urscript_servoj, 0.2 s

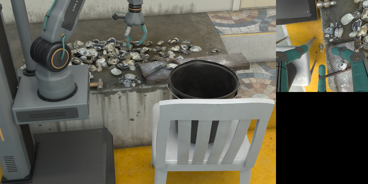R joints -42 32 104 -15 59 -28, 398 308 686, -8 -6 -99, 59 80 -10, 56, tips 0 -44 147, 28 16 147, -28 16 147. Torso joints 255. Camera 294 -1275 1526, 6 81 -58, 100 -9 -2
servoj([-0.7327, 0.5500, 1.8176, -0.2595, 1.0231, -0.4875])
rq_move(154)
set_thumb([0.000, -0.044, 0.147])
set_index([0.028, 0.016, 0.147])
set_middle([-0.028, 0.016, 0.147])
set_torso([0.255])

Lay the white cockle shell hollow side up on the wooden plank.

servoj([-0.8187, 0.6712, 1.7787, -0.2101, 0.9435, -0.2607])
rq_move(178)
set_thumb([0.000, -0.032, 0.147])
set_index([0.024, 0.014, 0.147])
set_middle([-0.024, 0.014, 0.147])
